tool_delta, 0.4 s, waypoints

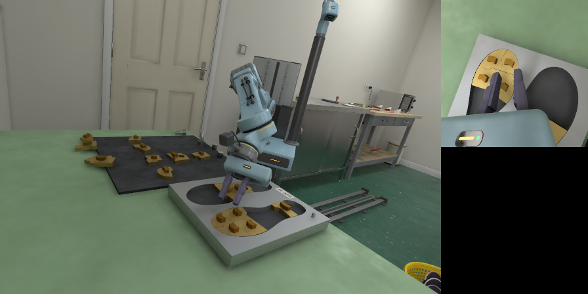R 56 265 491, -30 70 -65, -91 0 42, 23. Camera 336, 5 31 95, 99 -17 0

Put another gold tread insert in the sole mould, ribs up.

R490650481487497513500
